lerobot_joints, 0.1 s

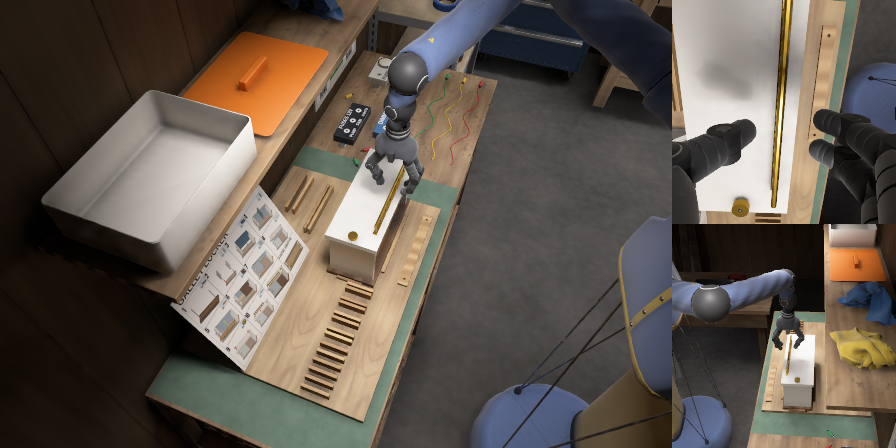R joints 110 48 -118 110 -74 9 -21, 715 -319 289, -2 1 -100, -99 16 3, 50, tips 0 -37 176, 15 36 178, -15 35 178. Torso joints 900. Base. Camera 660 635 1332, 14 -59 -79, -98 -21 -1
{"j1.pos": 110.2, "j2.pos": 48.2, "j3.pos": -118.3, "j4.pos": 110.0, "j5.pos": -73.8, "j6.pos": 9.2, "j7.pos": -21.0, "grip.pos": 33, "thumb_x.pos": 0.0, "thumb_y.pos": -36.9, "thumb_z.pos": 176.4, "index_x.pos": 15.2, "index_y.pos": 35.5, "index_z.pos": 177.6, "middle_x.pos": -15.2, "middle_y.pos": 35.0, "middle_z.pos": 178.0, "t1.pos": 900.4, "forward.pos": 0.0, "left.pos": 0.0, "turn_left.pos": 0.0}

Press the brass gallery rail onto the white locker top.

{"j1.pos": 114.1, "j2.pos": 50.5, "j3.pos": -117.3, "j4.pos": 117.0, "j5.pos": -75.3, "j6.pos": 6.9, "j7.pos": -16.5, "grip.pos": 33, "thumb_x.pos": 0.0, "thumb_y.pos": -37.0, "thumb_z.pos": 176.4, "index_x.pos": 15.2, "index_y.pos": 35.6, "index_z.pos": 177.5, "middle_x.pos": -15.2, "middle_y.pos": 35.1, "middle_z.pos": 177.9, "t1.pos": 900.5, "forward.pos": 0.0, "left.pos": 0.0, "turn_left.pos": 0.0}
